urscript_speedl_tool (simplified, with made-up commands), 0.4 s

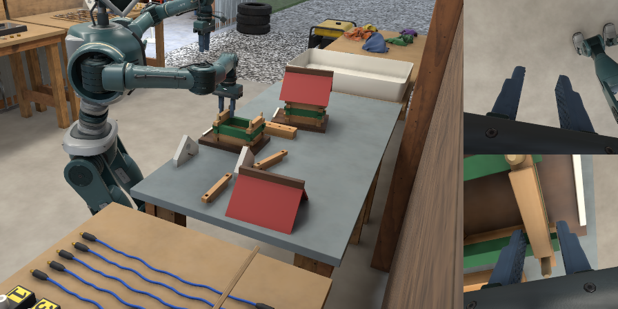R 2 632 1551, 0 100 0, -90 0 44, 35. L -105 453 1853, -1 100 0, -45 0 -89, 35. Base. Camera 736, 2 47 89, 100 -4 0

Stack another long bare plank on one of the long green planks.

right: speedl(in_tool([0.010, -0.015, -0.073, 0.00, 0.00, 0.02]), a=5)
right: rq_move(175)
left: speedl(in_tool([0.000, 0.000, 0.000, 0.00, 0.00, 0.00]), a=5)
left: rq_move(175)
set_base([0.000, 0.000, 0.000])
